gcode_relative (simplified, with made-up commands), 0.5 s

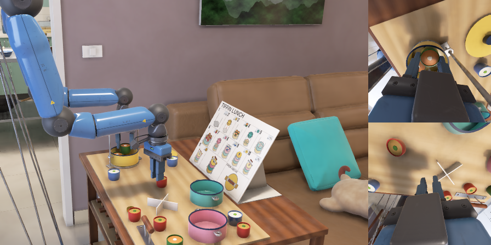R 478 -221 907, 0 0 -100, 32 -95 0, 18. L 473 162 882, 5 11 -99, 90 -44 -1, 47. Base. Camera 3 -1484 1539, 39 87 -31, 91 -40 3

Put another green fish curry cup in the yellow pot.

T2 G91 G1 X0.0 Y0.4 Z-22.5 A0.0 B0.0 C0.0 S61.8
